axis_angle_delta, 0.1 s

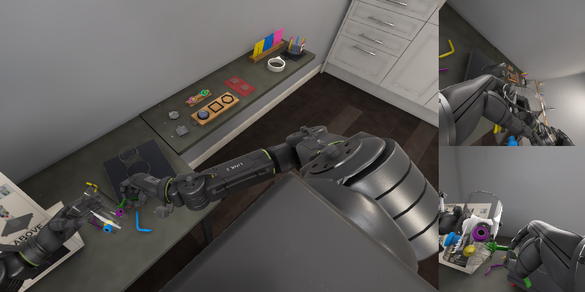R 429 -1 164, 25 74 -63, 93 0 37, 0, tips 15 30 90, 16 43 91, 6 37 52, -9 36 47, -18 35 43. L 429 60 221, -38 -90 24, -78 44 45, 67, tips 15 5 105, 17 -79 107, 4 -71 105, -10 -72 102, -23 -73 92. Base. Head -41 54. Camera 107 -48 702, 44 -38 -81, -66 -75 0

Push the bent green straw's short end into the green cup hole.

right position: 0.8 -0.7 -0.5; rotation: -0.93 -0.36 -0.05 0.1; thumb: 0.2 1.3 -0.6; index: 0.4 -1.5 -1.4; middle: 0.0 0.0 0.0; ring: 0.0 -0.1 0.0; little: 0.0 0.0 0.0
left position: 0.0 -0.1 -0.1; rotation: 0.29 -0.29 0.91 0.1; gripper: 5.2; thumb: 0.0 -0.6 0.2; index: 0.0 0.1 0.0; middle: 0.0 0.5 0.0; ring: 0.0 0.1 0.0; little: 0.0 0.1 0.0
base: 0.0 0.0 0.0
head: 0.1 -0.1
